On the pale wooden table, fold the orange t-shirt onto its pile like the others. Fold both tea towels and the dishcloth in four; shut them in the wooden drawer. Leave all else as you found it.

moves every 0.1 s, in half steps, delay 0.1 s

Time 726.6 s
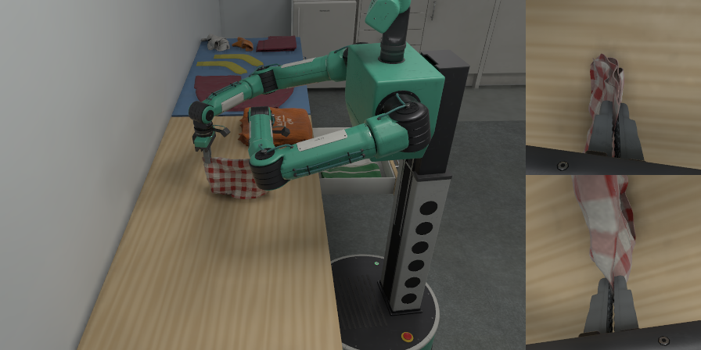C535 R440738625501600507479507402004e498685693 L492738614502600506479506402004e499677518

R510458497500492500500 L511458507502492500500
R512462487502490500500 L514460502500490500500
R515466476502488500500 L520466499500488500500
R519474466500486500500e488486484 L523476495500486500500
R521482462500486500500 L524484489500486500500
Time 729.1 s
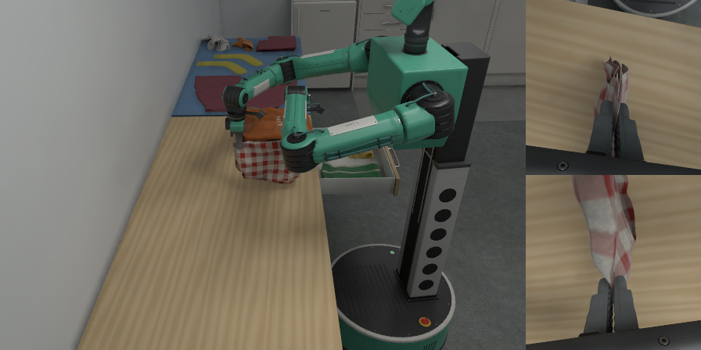C535 R472727632500600507497507400004e517680706 L526727631500600507498507400004e521672533

B444464500
B442463500
B440461500
B440461501
B438460501
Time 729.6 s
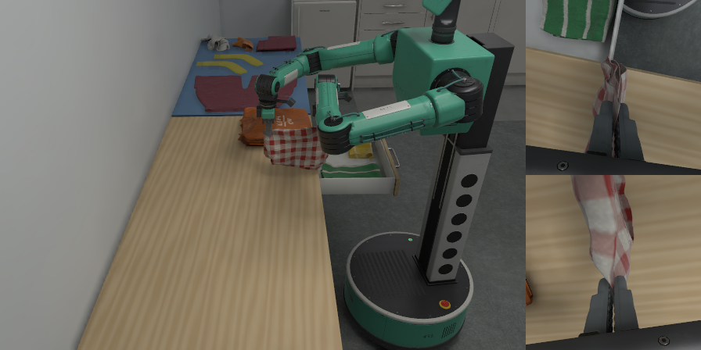C535 R501727655500600507497507400004e545680728 L555727654500600507498507400004e550672555

B439461500
B441462500
L500498498500500500500 B442462500
L500500498 B444463500
B447465500
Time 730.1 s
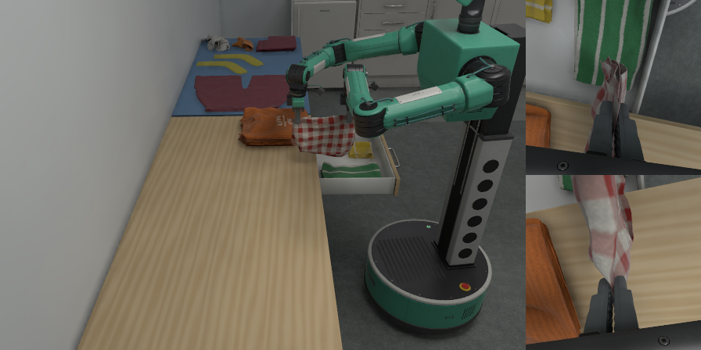C535 R531727678500600507497507400004e576680752 L585727677500600507498507400004e580672579

B450468500
B455471501
B460474501
B465477500
B470481500
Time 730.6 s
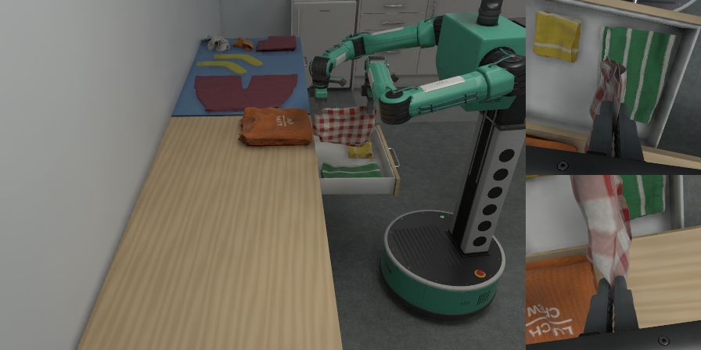C535 R555727697500600507497507400004e600680771 L608727696500600507498507400004e604672598

B475484500
B481488500
B488492500
L501498496 B494496500
hold
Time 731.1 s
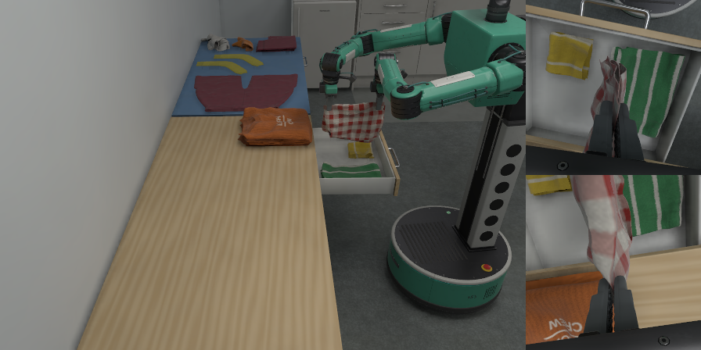C535 R565727705500600507497507400004e611680780 L618727704500600507498507400004e616672607

hold
hold
hold
hold
L502498498
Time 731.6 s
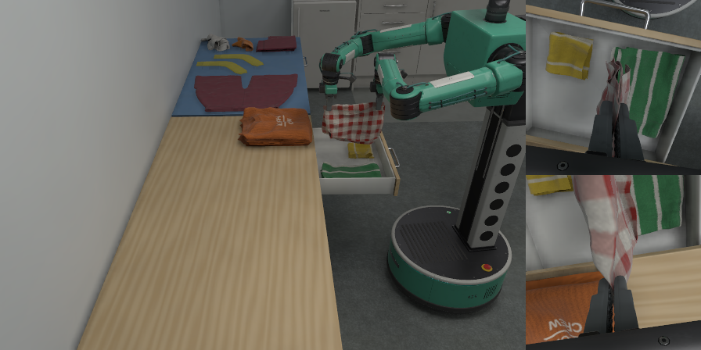C535 R565727704500600507497507400004e612680780 L618727704500600507498507400004e616672607

hold
hold
hold
hold
hold
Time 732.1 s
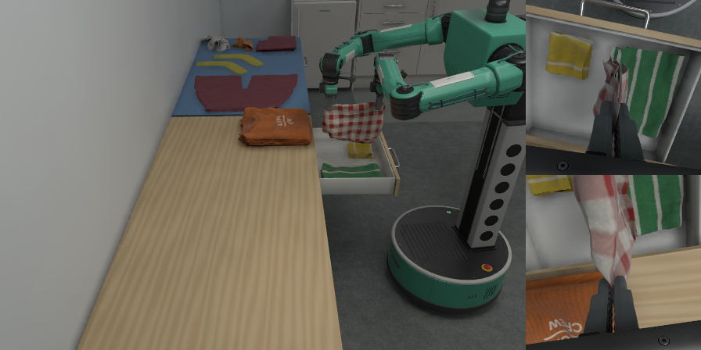C535 R565727704500600507497507400004e612680780 L618727704500600507498507400004e616672607

hold
hold
hold
R502498498
R502500500 L504500501
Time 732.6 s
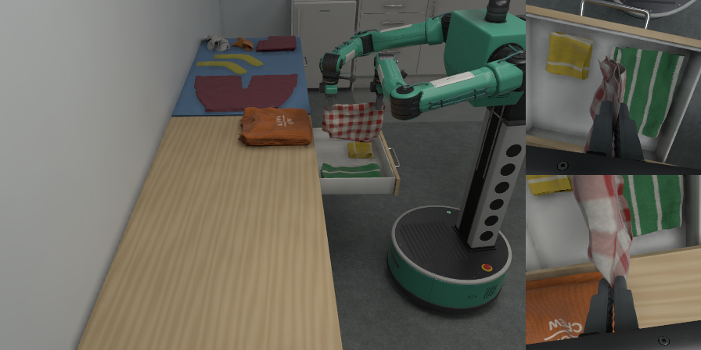C535 R565727704500600507497507400004e612680780 L618727704500600507498507400004e616672607

R503504508 L503504508
R504510517 L504510517
R505516525 L505516525
R504520531 L505522527
R504522531 L504524529
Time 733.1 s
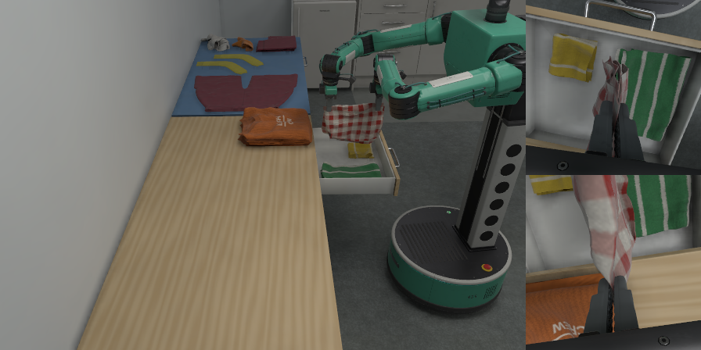C535 R565730709500600507497507400004e613681783 L618730708500600507498507400004e616674610

R504524529 L505524527
R504526529 L505526527
R503528525 L505528525
R503530523 L505530523
R505530523 L503532521
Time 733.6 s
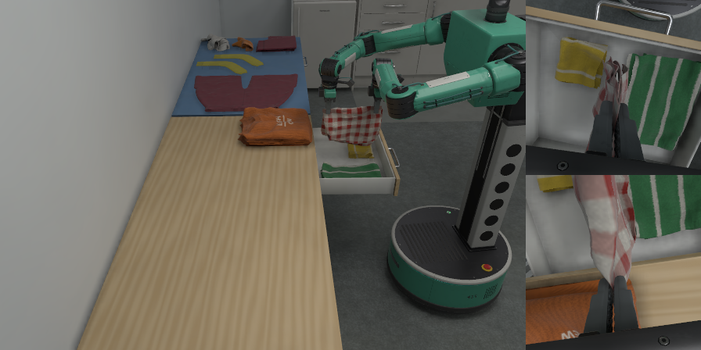C535 R566738717500600507497507400004e617684789 L619738715500600507498507400004e616678618

R505530521 L503532521
R503532521 L506532519
R504534519 L506534517
R504534517 L504534517
R504534515 L504534515
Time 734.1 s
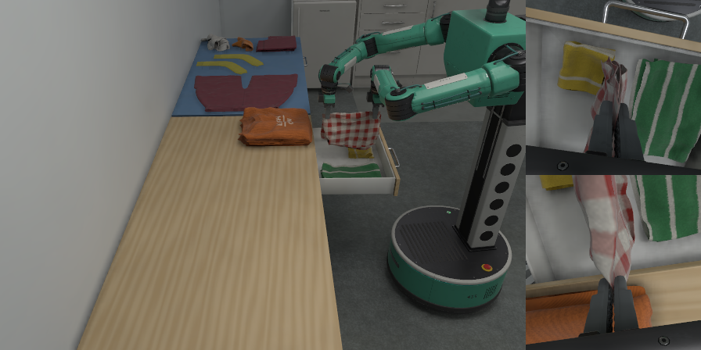C535 R566747723500600507498507400004e621687793 L620747721500600507498507400004e618683624

R502534512e505506505 L504536513
R503538508 L503538508
R503538504 L502536502
R504538499502500500500 L504538499502500500500
R503538494 L505538495
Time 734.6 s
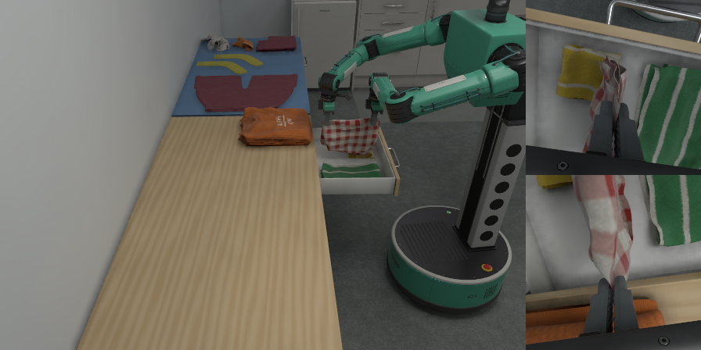C535 R567758726500600507498507400004e623690795 L620758724500600507498507400004e620688628

R503536490504500502500 L503536490504500501500
R506534487506500501500 L504534484506500501500
R505526474508500501500 L505528476508500501500
R502520468508500501500 L504520468508500499500
R503514464508500501500 L503514464508500499500
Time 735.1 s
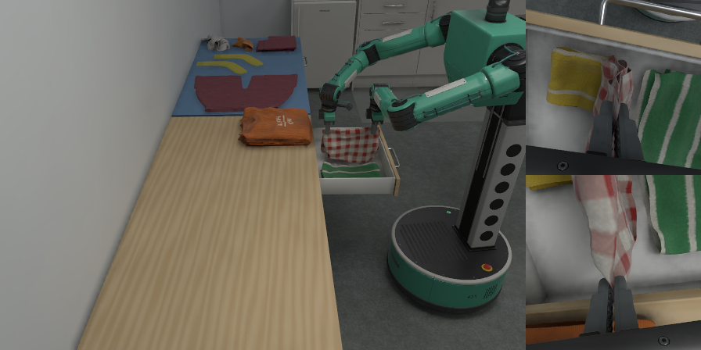C535 R567767721500599512497512401004e622695789 L621767720500599512497512401004e622693624

R503512462508500499500 L503514462508500499500
R503512462508500499500 L503512462508500501500
R503512462506500501500 L501512462508500501500e512516453
R503512462508500501500 L503512464508500499500
R503512462508500499500 L503512462508500499500
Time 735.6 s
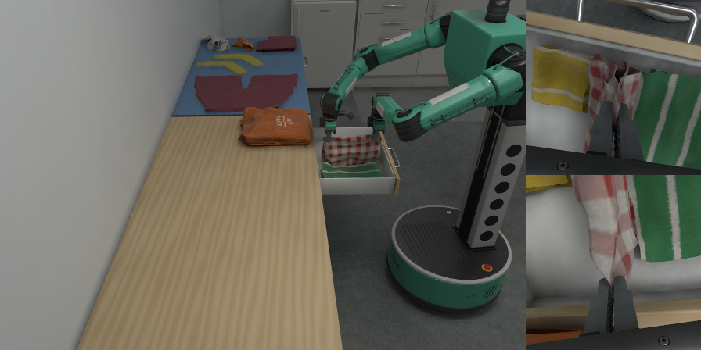C535 R567771712500598519497519402004e618698778 L621771710500598519497519402004e624696611

R503510462508500499500 L501510462508500501500
R503508462508500501500e486500452 L501510462506500501500
R503508462508498501500 L503510462506500499500
R503508464506498501500 L503510464506500499500
R504506472504500501500 L504506472506500501500
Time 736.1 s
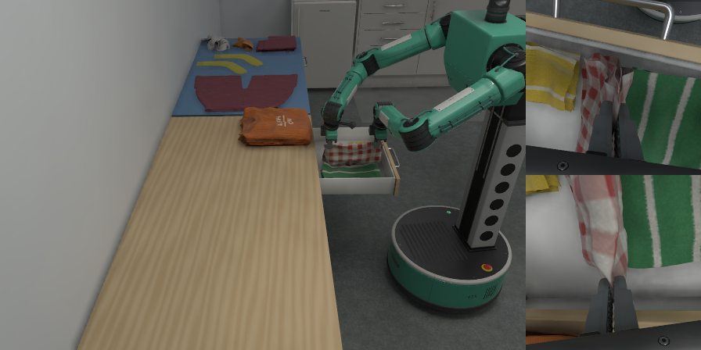C535 R567774702500597526498526403004e615699766 L621774700501597525497525403004e627698598

R502504482 L502504482504500501500
R503500492502500500500 L501500492
hold
R502498500 L502498500
hold
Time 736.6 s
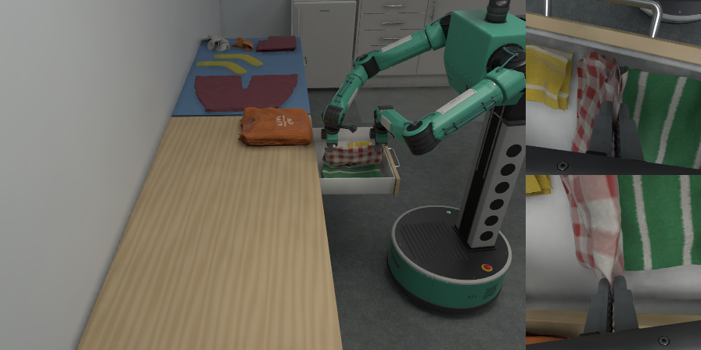C535 R567775699500596528497528404004e614700761 L621775697501596527497527404004e629699592

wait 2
R501502492 L503502494
R502506486 L502506486
R503508478 L501508478502500500500
R501510474 L502510472
R502512470 L502512472
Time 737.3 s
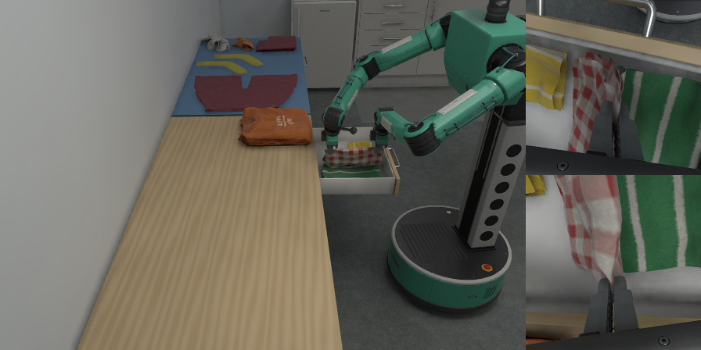C535 R567777696500596528497528404004e614701758 L621777694501596528497528404004e630699590

R504514470502500500500 L502514472502498500500
R504514472 L502516472
R501514474 L502516472502500500500
R501516474 L501516474
R501518474498500500500 L503516474
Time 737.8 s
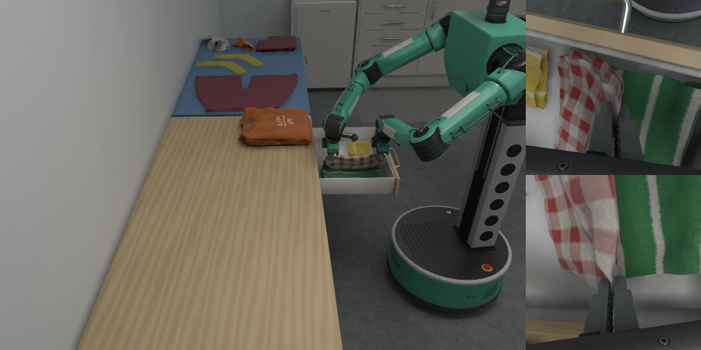C535 R567781688500596529497529404004e615703748 L621781687501596529498529404004e633700583

R503518474 L501518474498500500500
R503518474496498499500 L501520474494500501500
R501520474494498499500 L501522476494500501500
R501520478492500501500 L501522478494500501500
R501522478492500501500 L501522478492500499500
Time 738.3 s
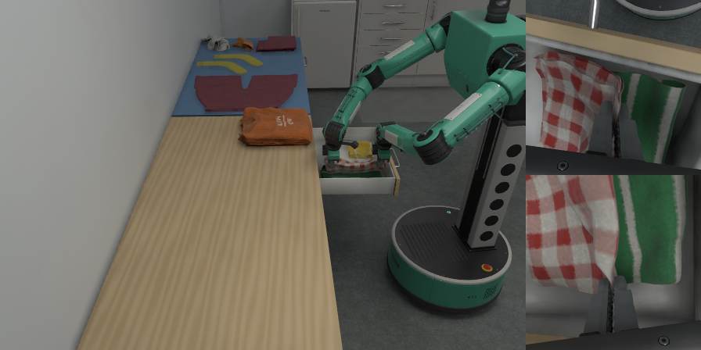C535 R567787681501597526498526403004e616705741 L621787680500597526497526404004e635700580

R501524480492500501500 L501524478492498499500
R503526480490500501500e507506481 L501526480490498501500
R502526484488500500500 L500526484488500500500
R501520490490500501500 L501522490490500501500
R501514494492500501500 L503516494492500501500
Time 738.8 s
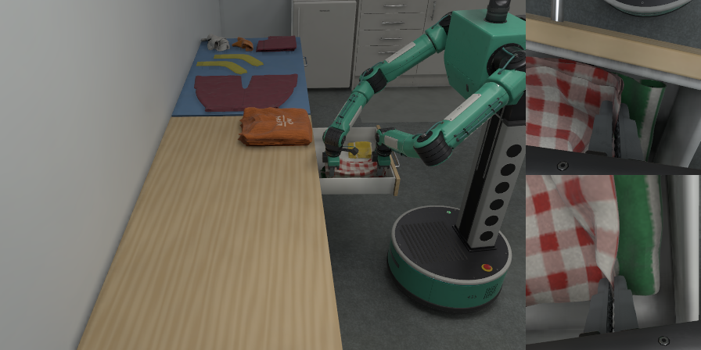C535 R567794675501598518498518402004e618708737 L620794674501598518498518402004e636702581

hold
R502500500
hold
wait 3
R502498502 L500500502
hold
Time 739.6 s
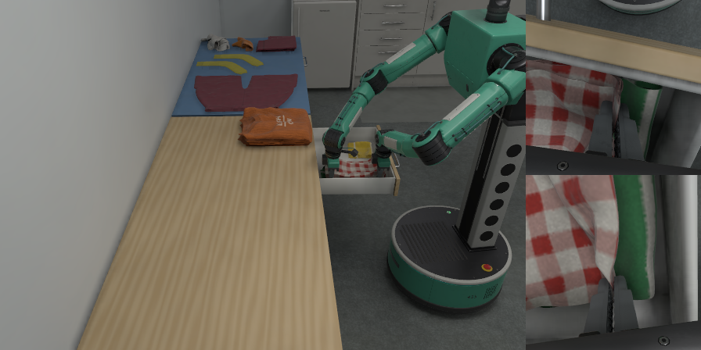C535 R567796674501599514498514401004e619709737 L621796673500599514497514401004e635702582

R502498502
hold
hold
R502498502498500500510 L502498500498500500510
R502498502496500499512 L502498500496500499511
R502498502494500501500 L502498500494500499500
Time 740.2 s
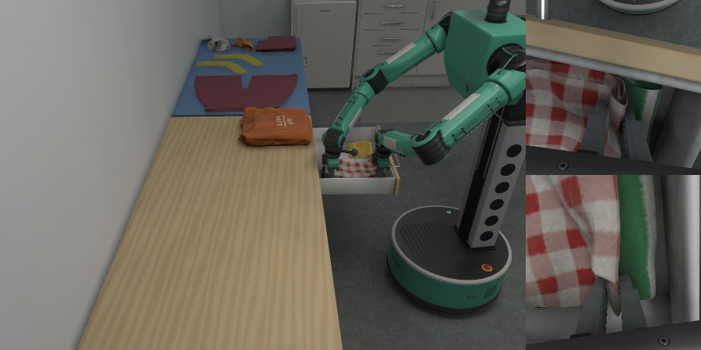C535 R567796675501599513498513401016e619709738 L620796673500599514497514401015e635702583

R502498500494500501512 L502500500494500501512
L502498500494500501500
R502498498496500499513 L502498498494500499513
R502496498494500501500 L502498496496500499500
R502496498 L502498498496500501500
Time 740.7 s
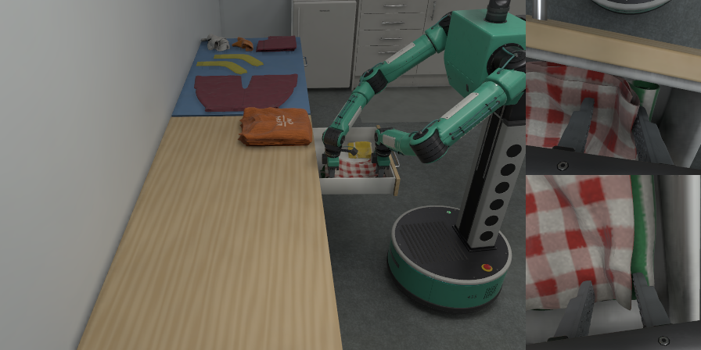C535 R567796674501600509498509400041e619710740 L621796673501600508497508400040e634702585

R502496500498502500500
hold
L500498498
hold
hold
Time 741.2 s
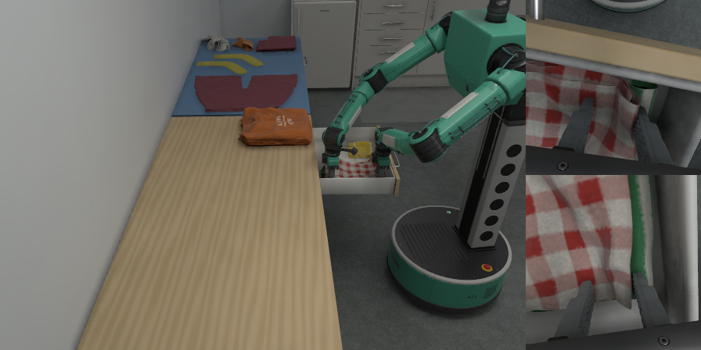C535 R567796674501600507497507400041e619710741 L621796673500600507497507400040e633702586

hold
R500486498498498502500 L502486500498500500500
R501472496496498501500 L502472500496500499503
R500458498496500501500 L500458500496500499500
R502450500496500499500 L502450500496500499500
R502446500496500499500 L502446500496500499500
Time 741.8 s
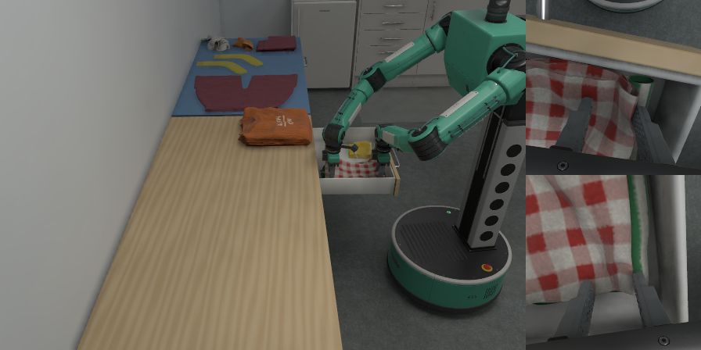C535 R567791674500600505497505400041e618709744 L621791672500600505497505400043e632699585

R502446500496500499500 L504446501496500499500
R502446502496500499500e487478521 L504446501496500501500
R504444502 L504446502
R506446503498500500500 L504448502498500500500
R504446502 L504446502
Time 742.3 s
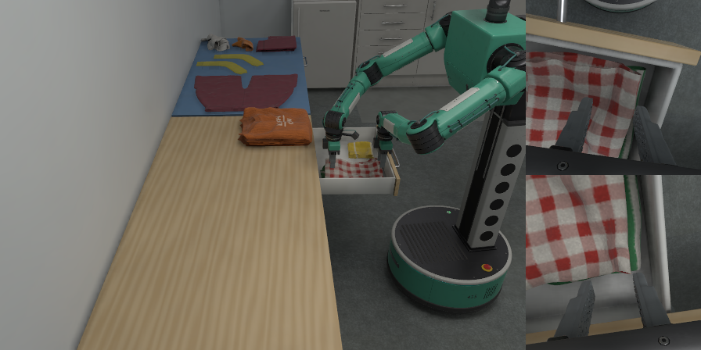C535 R567777674500600502497502400041e615704751 L621777673500600502497502400043e629692584

R503448504498500500500 L505446505498500500500
R505448505498500500500 L505450505
R506458503 L504460502498500500500
R504470501 L502472500498500500500
R502484500 L504484501
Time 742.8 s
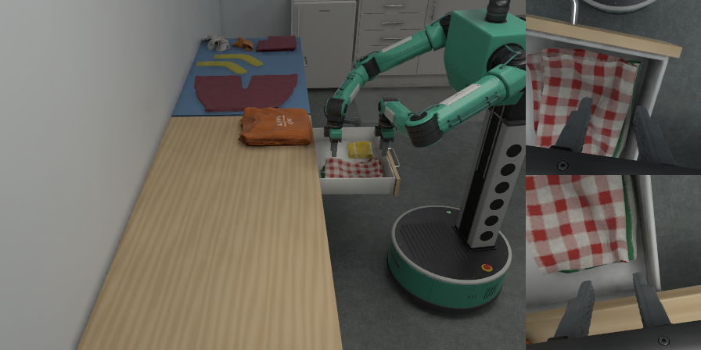C535 R568764675500600500497500400041e614700755 L621764673500600500497500400043e626685583

hold
hold
hold
R503498510500492500504 L501496490
R503498521500484500508 L503490480500500500503
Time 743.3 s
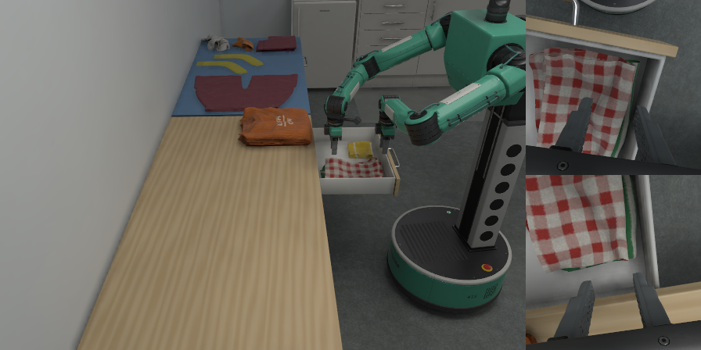C535 R568762675500600500498500400041e613699756 L622762673500600500497500400043e626684584

R502498531500476502500e498490528 L502484470
R503500537498470502503 L503482462
R503500541500468500500 L503482458
R505498539500468500504 L503480458
R503498537500468500500 L503480458
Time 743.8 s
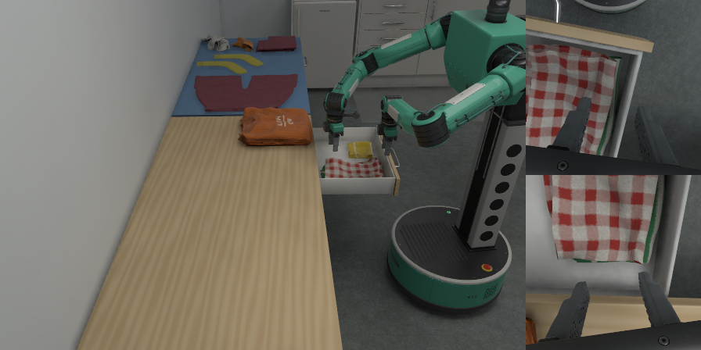C535 R568762684500600500523500403056e614697764 L622758664500600500497500400046e629681575

R503500537500468500504 L503482458500500500504
R506500535500468500500 L503484458
R506500535500468500504 L503484458
R504500535500470500500 L503484458
R504500535500468502504 L503484458500500500504
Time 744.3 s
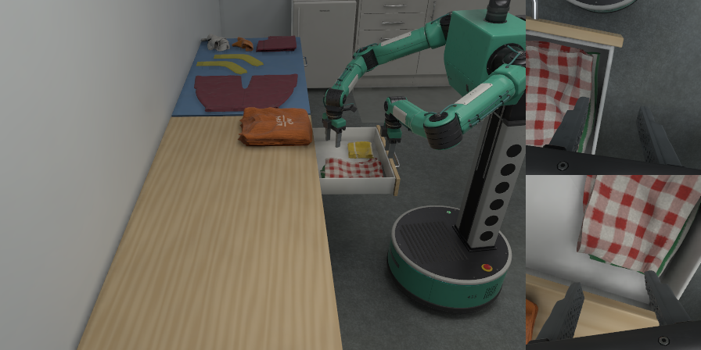C535 R569762693500600500551499414064e615696773 L622753652500600500497500400050e634676564

R506500533500468502500e503486527 L503484458
R506500531500468500504 L503484460
R506502531500468500500 L503486458
R508504531500468500505 L504486454498500500504
R508506533500470500500 L504484452
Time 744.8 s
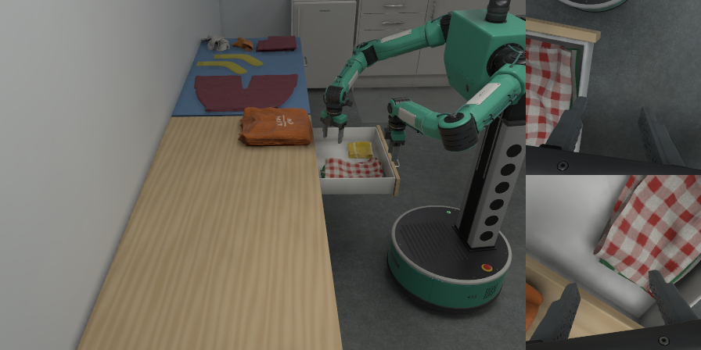C535 R570763702500600499574500433077e617693781 L622750641500600500497500400058e642672554

R508506533500470500506 L504484450500500502503
R508510535500468500500 L505486448
R508512533500468500505 L505486448500500500503
R508516531500468502500 L503486448
R506518529500468502505 L503486448e538476469
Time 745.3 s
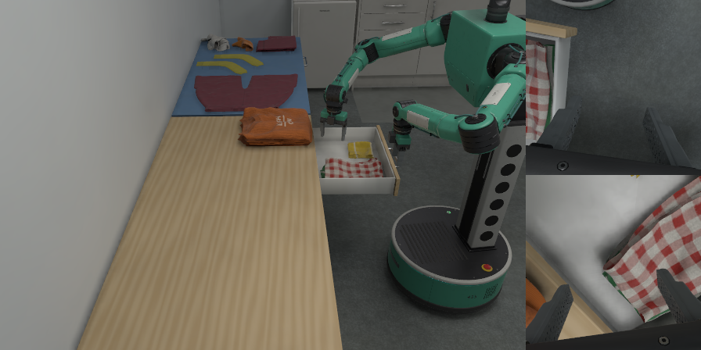C535 R572766711500600499591500458088e620692788 L623746627500600500497500400064e652668543

R506518529502468500500 L505486448e540480471
R506520529502468500505 L505486448498500500505e542484469
R507522527500468500500 L507490448e542488473
R507522527500470500500 L506490450
R505516521500476502500 L505490460
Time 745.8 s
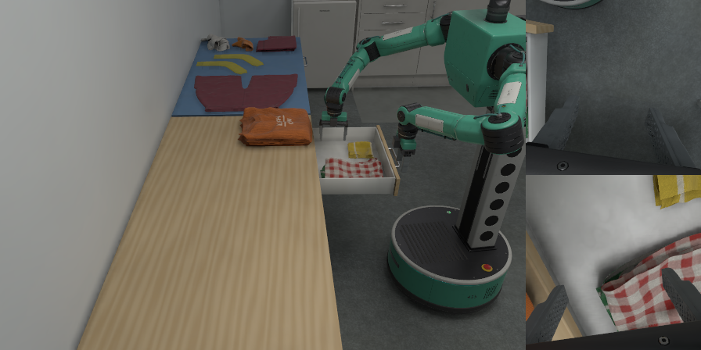C535 R574772718500600500599500487098e622692793 L624743613500600500497500400069e664663535

R504512515500484502500 L503494474
R503506508500492500500 L502496488
R502502502500498500503
L502498500
hold
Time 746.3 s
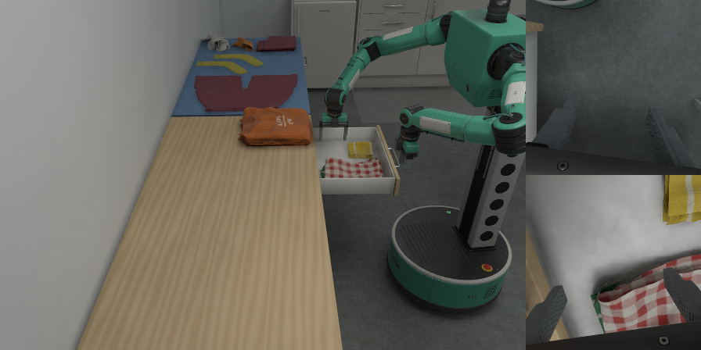C535 R574775721500600500600500497101e624692795 L624742608500600500497500400069e670661531

hold
hold
R501496496498506502496
R499496492498514502490
R500498488498524504500
R498498482497530506494e495504489
